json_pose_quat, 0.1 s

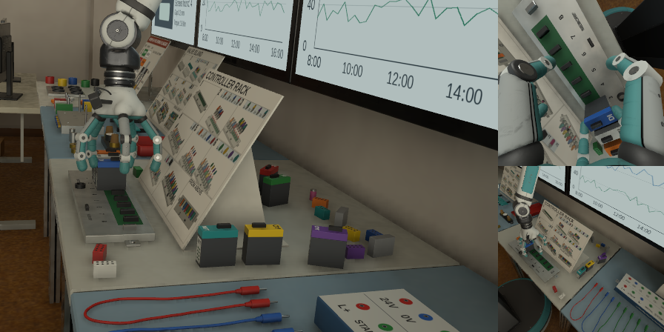R 259 -33 863, -1 -18 -98, -7 98 -18, 123, tips 0 -72 147, 68 -22 147, 35 59 147, -35 60 147, -68 -22 147. Base. Camera 124 -1185 1160, 32 92 -24, 95 -31 9
{"arm": {"position": [0.259, -0.033, 0.863], "rotation": [0.006, 0.034, -0.995, 0.088], "gripper": 0.123, "thumb": [0.000, -0.072, 0.147], "index": [0.068, -0.022, 0.147], "middle": [0.035, 0.059, 0.147], "ring": [-0.035, 0.060, 0.147], "little": [-0.068, -0.022, 0.147]}, "base": [0.000, 0.000, 0.000]}

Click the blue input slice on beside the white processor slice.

{"arm": {"position": [0.261, -0.035, 0.864], "rotation": [0.005, 0.031, -0.996, 0.089], "gripper": 0.106, "middle": [0.023, 0.043, 0.147], "ring": [-0.029, 0.050, 0.148]}}
